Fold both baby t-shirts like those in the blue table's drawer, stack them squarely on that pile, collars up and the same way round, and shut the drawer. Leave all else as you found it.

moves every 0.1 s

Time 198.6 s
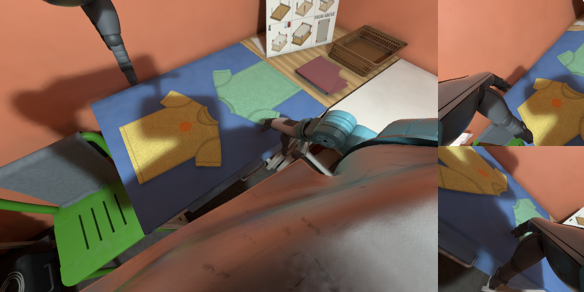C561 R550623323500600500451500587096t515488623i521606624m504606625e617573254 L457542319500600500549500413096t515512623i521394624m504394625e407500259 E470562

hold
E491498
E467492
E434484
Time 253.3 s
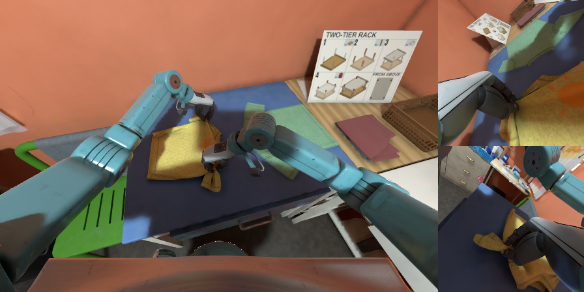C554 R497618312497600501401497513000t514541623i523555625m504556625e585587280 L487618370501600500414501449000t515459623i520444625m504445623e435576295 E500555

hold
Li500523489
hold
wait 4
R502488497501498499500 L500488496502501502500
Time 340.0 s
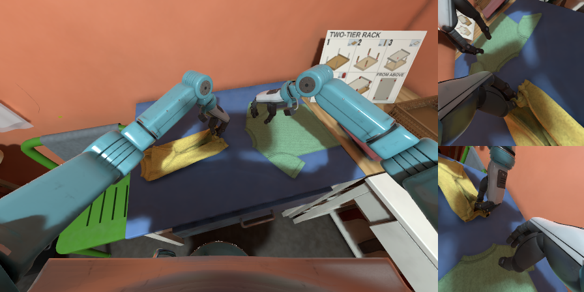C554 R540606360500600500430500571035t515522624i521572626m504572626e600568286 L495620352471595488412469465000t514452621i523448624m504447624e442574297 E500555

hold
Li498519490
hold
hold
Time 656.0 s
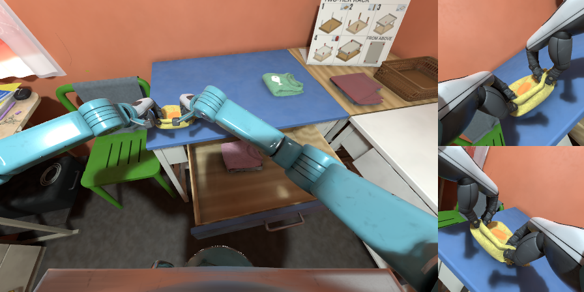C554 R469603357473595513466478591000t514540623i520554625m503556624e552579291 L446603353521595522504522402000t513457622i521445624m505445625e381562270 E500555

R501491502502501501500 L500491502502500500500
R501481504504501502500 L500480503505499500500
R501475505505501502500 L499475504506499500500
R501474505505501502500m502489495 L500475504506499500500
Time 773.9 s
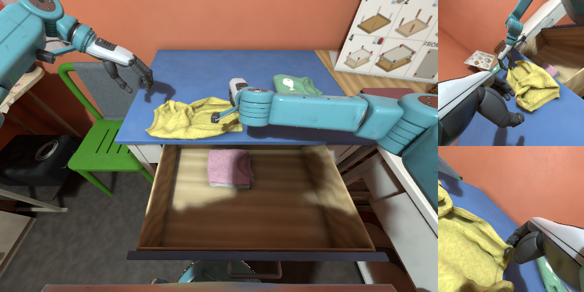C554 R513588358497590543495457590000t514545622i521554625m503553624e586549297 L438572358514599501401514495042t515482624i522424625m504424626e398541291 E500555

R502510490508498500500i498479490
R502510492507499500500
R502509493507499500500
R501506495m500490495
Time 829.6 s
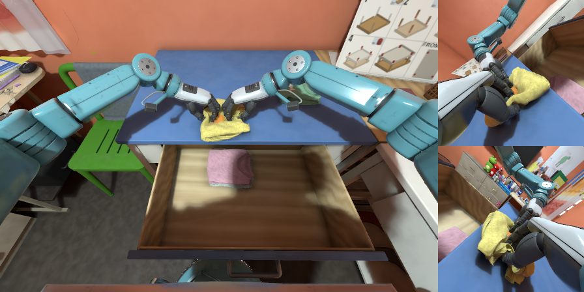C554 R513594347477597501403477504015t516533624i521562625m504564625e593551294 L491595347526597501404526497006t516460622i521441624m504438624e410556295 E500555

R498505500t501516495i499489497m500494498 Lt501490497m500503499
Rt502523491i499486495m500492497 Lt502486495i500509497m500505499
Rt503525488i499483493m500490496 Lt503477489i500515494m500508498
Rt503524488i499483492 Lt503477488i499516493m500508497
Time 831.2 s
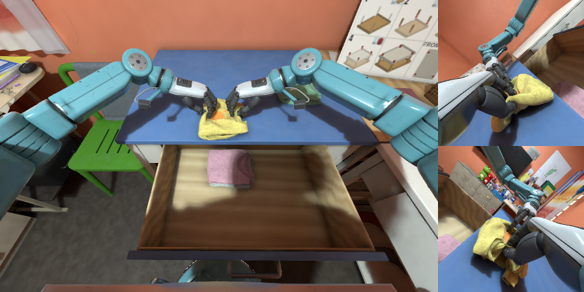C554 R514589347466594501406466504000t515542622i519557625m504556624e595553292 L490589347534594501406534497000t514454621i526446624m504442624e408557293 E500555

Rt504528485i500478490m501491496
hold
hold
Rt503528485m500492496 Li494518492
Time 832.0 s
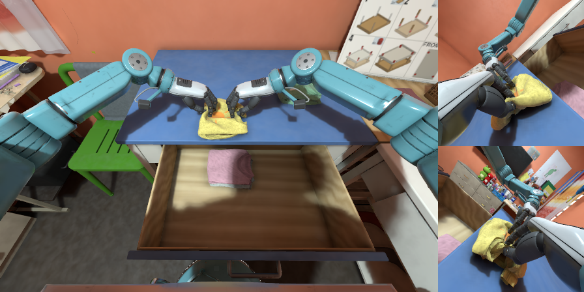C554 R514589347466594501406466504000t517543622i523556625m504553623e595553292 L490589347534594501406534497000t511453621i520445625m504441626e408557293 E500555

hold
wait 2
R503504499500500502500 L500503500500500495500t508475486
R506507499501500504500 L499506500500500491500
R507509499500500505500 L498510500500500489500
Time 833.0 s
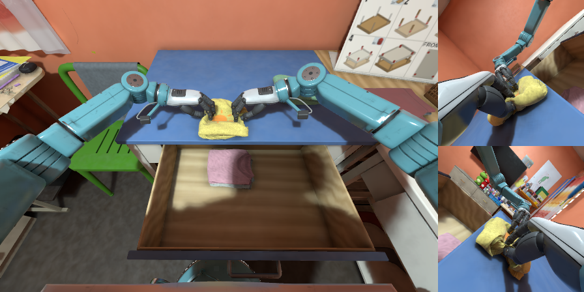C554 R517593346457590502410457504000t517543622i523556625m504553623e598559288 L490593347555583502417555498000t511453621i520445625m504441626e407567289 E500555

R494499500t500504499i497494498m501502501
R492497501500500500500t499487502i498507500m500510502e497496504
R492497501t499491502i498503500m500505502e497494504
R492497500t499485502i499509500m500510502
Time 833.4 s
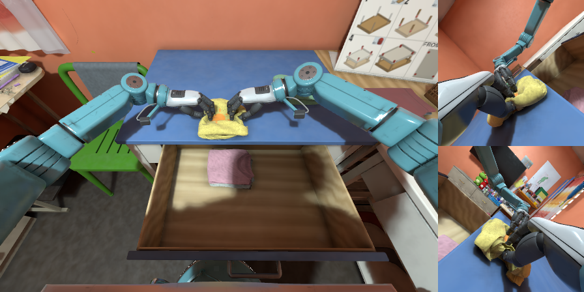C554 R515592347456590502410456504009t516536624i521560625m504560625e597558289 L490593347556583501417556498000t511453621i520445625m504441626e407567288 E500555

R492497500500500499500t499487501i500511500m500511501
R493500500500500494500t500485500i500515500m500515500 L500501500
R495503500500500488500t500488499i500512500m500512499
R496505500500500485500t500492500i500507500
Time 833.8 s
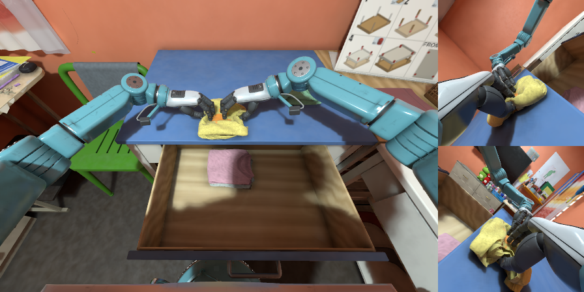C554 R512593347466594502406466504039t515522624i521576625m504576625e595555291 L490594347556583501417556498000t511453621i520445625m504441626e407567288 E500555

R497506500499500486500t500497500i500499500m500499500
R498505500499500492500t501495501i500499500m500499500
R499505500t500497501i500498500m500498500
R499504500500500501500t500501500i500499500
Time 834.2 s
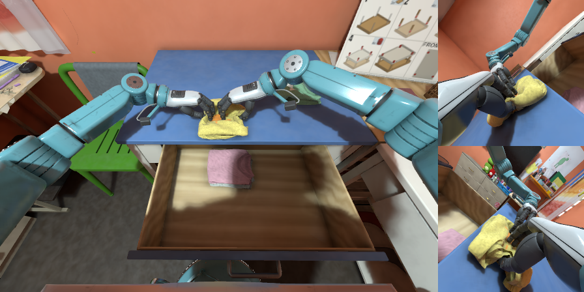C554 R511593347476597501403476505039t515521624i521575625m504575625e592551294 L490594347556583501417556498000t511453621i520445625m504441626e407567288 E500555

R498504500500500503500t501507499i500495499m500498499
R497505500500500504500t501516497i500490498m500495499
R497504499500500504500t502525493i500485496m500492498
R497503499500500504500t503529490i500483495m500490497
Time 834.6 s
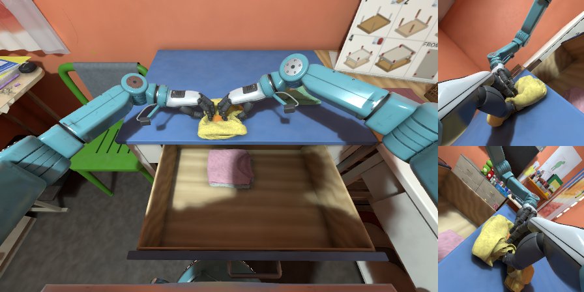C554 R510594347472596501404472505011t516539620i521563623m504569623e592552293 L490594347556583501417556498000t511453621i520445625m504441626e407567288 E500555

R498501500500500504500t502520493i500487497m500491498
R498501500500500504500t501509497i499491498
R498500500500500505500t501506499i499492499m500497501
R498500500500500505500t500504500i499493499
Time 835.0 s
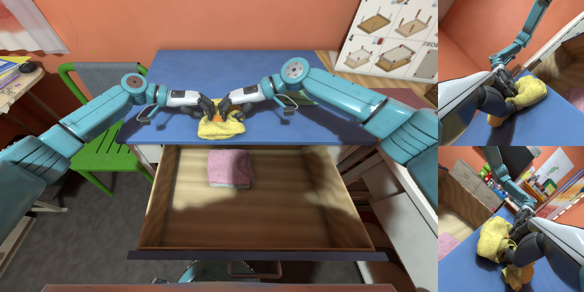C554 R509594347467594501406467505005t516543620i521562624m504564623e592555293 L490594347556583501417556498000t511453621i520445625m504441626e407567288 E500555

R499501501500500505500t500502500i500494499
R498501501500500505500t500501500i500495499m500498500
R498501500501500506500t500500501i500496499
R498501499500500507500t500501500i500496499
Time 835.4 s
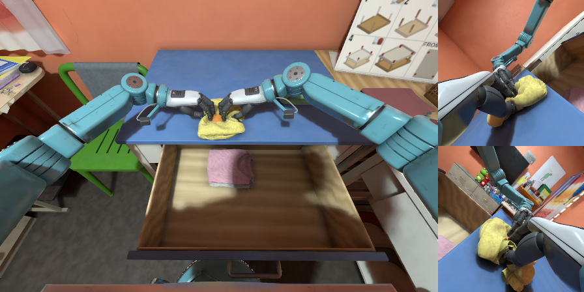C554 R508594347459591502409459504006t516540622i521561624m504562624e592558291 L490594347556583501417556498000t511453621i520445625m504441626e407567288 E500555

R499501500500500507500i500496499
R499502500500500505500t500502500
R499501500t500500501i500498500m500500501
hold
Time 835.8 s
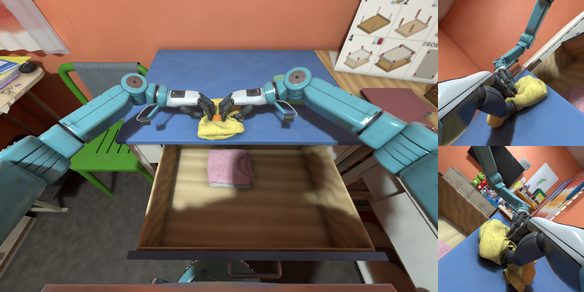C554 R508594347453588502412453505006t516540623i521561625m504562625e593561290 L490594347556583501417556498000t511453621i520445625m504441626e407567288 E500555

Rt500503499i500496499m500498500
Rt501514494i500489496m500494498
Rt503524488i499481492m500490496
Rt503525487i499480492m500490496
Rt503525487
hold
Rt503526487i499480491m501491496
Ri498479491
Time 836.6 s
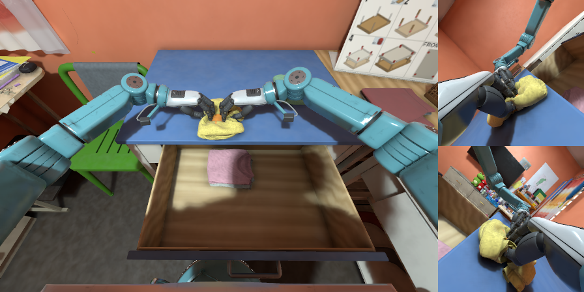C554 R508594347453588502412453505001t516543622i523559625m504559624e593561290 L490594347556583501417556498000t511453621i520445625m504441626e407567288 E500555

R500500500t503526487 L500499500
R501495500m501491496 L500495500500500502500
R503489501e504492501 L499491500500500504500
R504485501i504479491e505490501 L498488500500500505500
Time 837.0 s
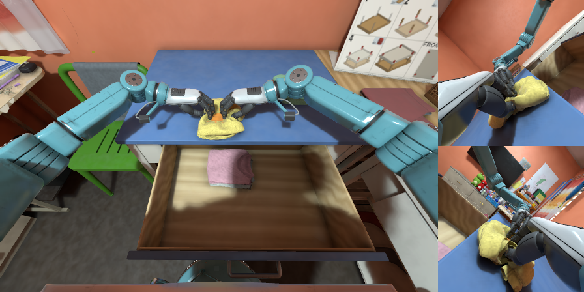C554 R508592347453588502412453504000t515543622i516559624m504558624e593559290 L490592347554584501416554498000t511453621i520445625m504441626e407565289 E500555

R504486500e505491501 L498488500500500505500
R502491500
Rt504526486m500491496 L500497500
R500499500
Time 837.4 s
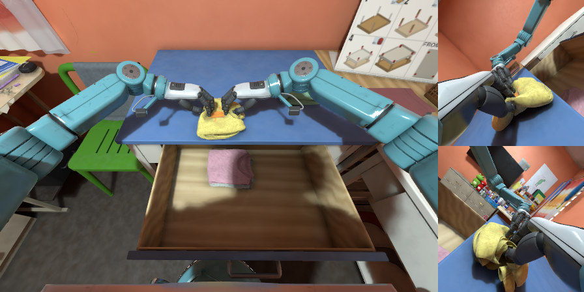C554 R509588347453589502412453505000t515543622i516559624m504558624e595557291 L490589347550587501414550498000t511453621i520445625m504441626e406562290 E500555

hold
hold
hold
R501497500 L498497500
R502493500 L498493500
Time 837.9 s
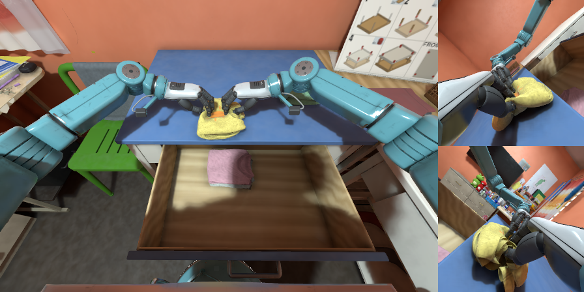C554 R510588347453588502412453505000t515543622i516559624m504557624e595557291 L489588347550586501414550498000t511453621i520445625m504441626e405562290 E500555

R503490500 L497490500
R503491500 L497491500
R503495500
L499498500
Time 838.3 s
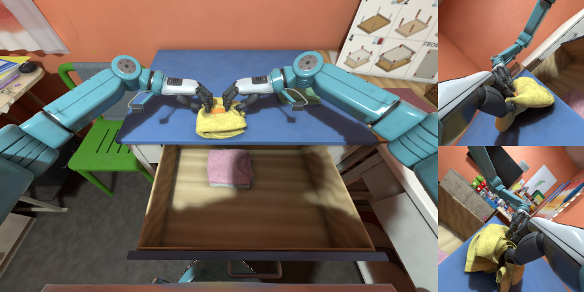C554 R510584347453588502412453504000t515543622i516559624m504558624e596555291 L489585347550586501414550498000t511453621i520445625m504441626e405561290 E500555

hold
hold
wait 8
R502506501 L500506500
R502512501 L501511500
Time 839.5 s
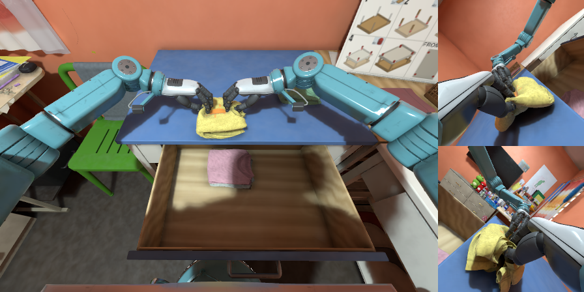C554 R511586347453588502412453504000t515543622i516559624m504558624e596556291 L489586347550586501414550498000t511453621i520445625m504441626e405561290 E500555

R502516500 L501515501
R503516500 L501515501
R503515500 L501515500
R503514500 L501514500
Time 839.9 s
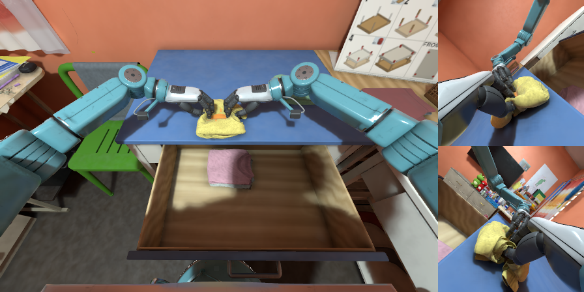C554 R511592347453588502412453504000t515543622i516559624m504558624e595559290 L489592347550586501414550498000t511453621i520445625m504441626e406564289 E500555

R505511500 L500509500
R508507500m501491496 Lt508475487
R508502501500500498500t503519492i503483494m501493498 L498501500500500501500t507483492i500515493m500511495
R507501501500500497500t501502499i504492498m500499500 L497500500499500502500t505499500i501505498m500505498
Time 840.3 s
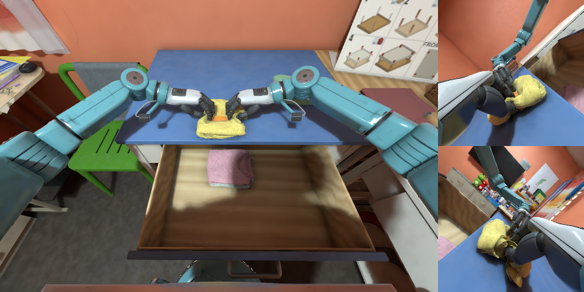C554 R513593347454589502411454504000t515544622i517560625m504559625e595560289 L490593347550587501413550498000t510453621i520444625m504440626e407565289 E500555

R506501501500500496500t500489502i504501500m500503501 L496500501499500503500t505513503i501495500m500499499
R506501500500500496500t499489502i503500500m500502500 L496500501500500503500t505512503i500498500m501502499
R505500500500500496500t499483502i502506500m500507500 L497500500500500503500t504517502i500493500m501496499
R503500500500500496500t500492501i501504500m500503500 L498499499500500503500t501507501i500497501m500498500
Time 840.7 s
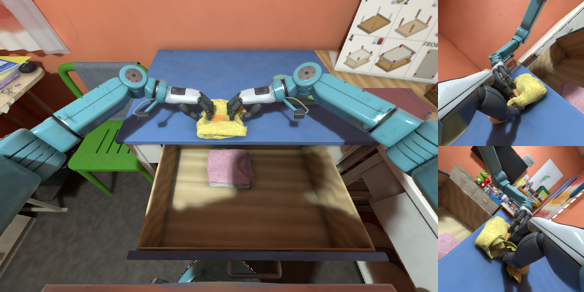C554 R515593347459591502409459504016t515532624i522563625m504564625e596558289 L488593347546589501411546498015t516468624i521438625m504439625e406564290 E500555

R503500500500500496500t500488501i500507500m500506500 L498499500500500503500t500507500i500493500m500493500
R505500500499500496500t500491501i500502500m500502500 L497499500500500503500t499503500i500498500m500498500
R511499500t500486501i500505500m500506500e506493499 L493498500500500503500t499507500i500494500m500493500
R518498500t500486501m500504500e510494496 L488498500500500503500t499507500i500495500
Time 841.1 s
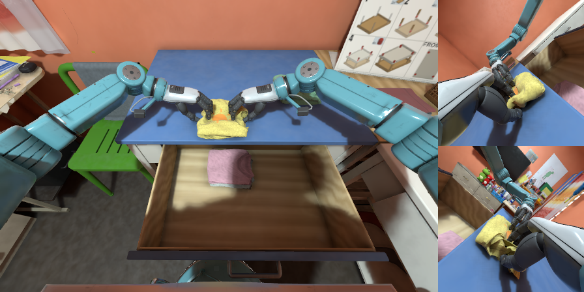C554 R518593347463593501407463504028t516525624i522568625m504569625e597556289 L486592347543590501410543498027t515474624i521432626m504432625e405562290 E500555

R521498500t499487501e512496493 L485498500500500503500t500505500
R522498499 L485497500500500503500t500502500m500498500
R522498500 L484497501500500503500e492491499
R521495498500501500500t500493500i499503500m500503500 L486495501499500504500t500502500i500498500m500498500
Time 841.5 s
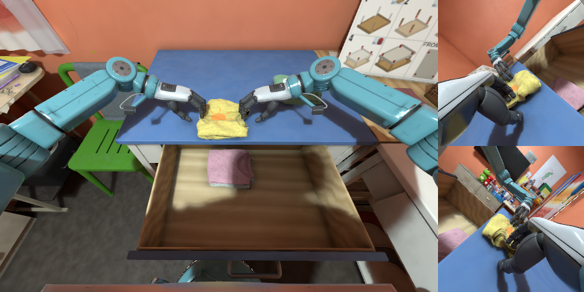C554 R526592346463593501407463504039t515517625i522570625m504571625e602554287 L480592347539592501408539498033t515477624i521430626m504429625e402559289 E500555

R519484493500505496500 L492482503499497508500m500498500
R517471486499509493500t500503500i500503500 L499467505499494512500
R517464482499511491500t500506500 L503457506499493514500
R515466483499511491500t500507500 L504460506499494513500
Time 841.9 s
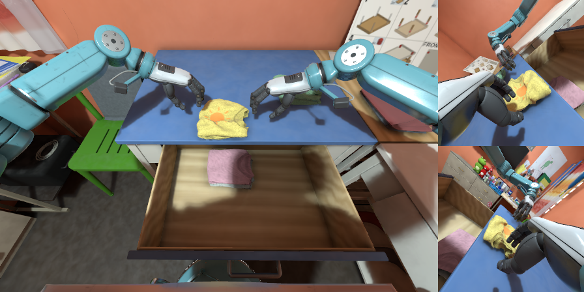C554 R535580341473596505405473517042t515517625i521574625m504574625e611547281 L478578349523597502403523490036t515479624i521428626m504427626e401549292 E500555

R509478489499508494500 L503475504499496509500
R503492496
L500500500
hold
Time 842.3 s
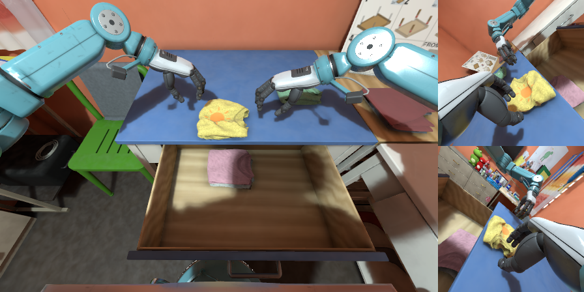C554 R537577339477597505405476522039t515520625i521574625m504574625e615543278 L478574350517599502402517487036t515479624i521428626m504427626e403544294 E500555

L500499500
hold
R500500500 B500499500
B500491499
B500478499
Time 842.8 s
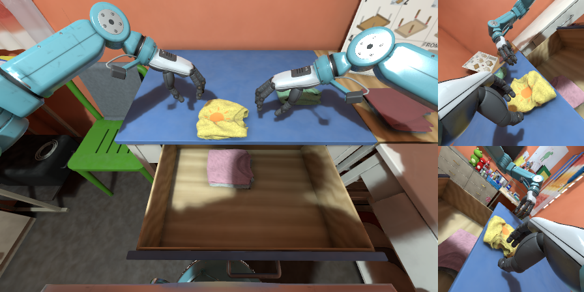C554 R537577339477597505405476522039t515520625i521574625m504574625e616543278 L478574350518598502402518488036t515479624i521428626m504427626e404544294 E500555

L502500500 B500469498
B500471498
B500483499
hold
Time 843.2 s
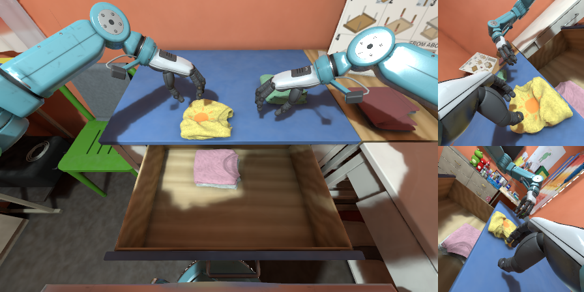C554 R537577339476597505405476522039t515520625i521574625m504574625e614543278 L478574350517599502402517488036t515479624i521428626m504427626e402544294 E500555

hold
hold
hold
hold
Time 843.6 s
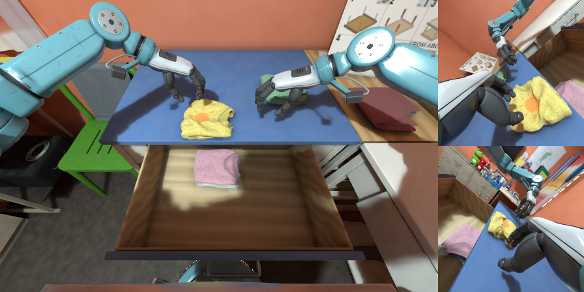C554 R537577339476597505405476522039t515520625i521574625m504574625e615543278 L478574350517598502402517488036t515479624i521428626m504427626e403544294 E500555

hold
R491502496500499501500t500498500i500502500m500502500 L515502503499499504500t500503500i500497500m500497500
R482505492 L530503506499498509500
R478507490500498501500 L539503508499498512500i500497500
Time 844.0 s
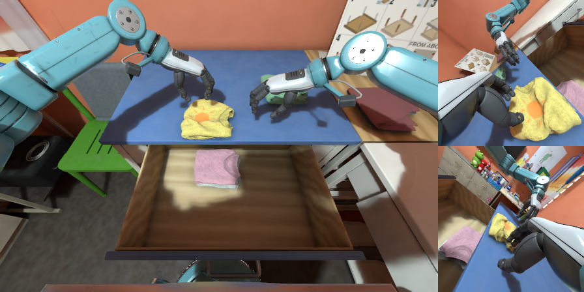C554 R532578337476597505405475521042t515518625i521575625m504576626e614544279 L486575351509600501401509486041t515481624i521425626m504425626e409542297 E500555

R479506490501498502500 L538503508499498512500
R478506490501498502500 L537504508499498511500
R478506491500498502500t500498500i500502500m500502500 L536505507499498511500t500502500i500498500m500498500
R481510493501499504500t500497500i500503500m500503500 L531509505499499511500t500503500i500497500m500497500
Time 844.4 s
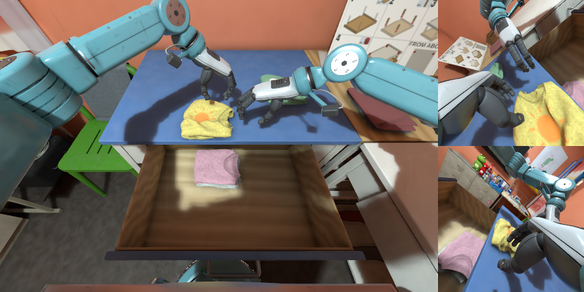C554 R524580334473596505405473518044t515518625i521576625m504576626e612546281 L498577354495600499401495484043t515482624i521424626m504424626e428537303 E500555

R484513494501499506500 L525512503499500510500
R487515495501500507500 L521515502499500509500
R487514496501500507500e499511498 L519515502499500508500
R492509498501500505500 L512510501499500506500
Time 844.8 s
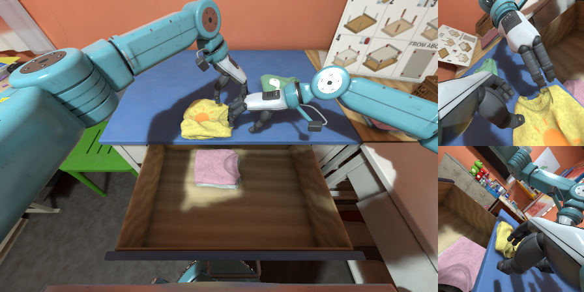C554 R517586331464593506408464517048t515515625i521578625m504579626e611551280 L508583355480598496403480484048t515484624i521421626m504421626e444535304 E500555

R497504499 L505503500
hold
hold
hold
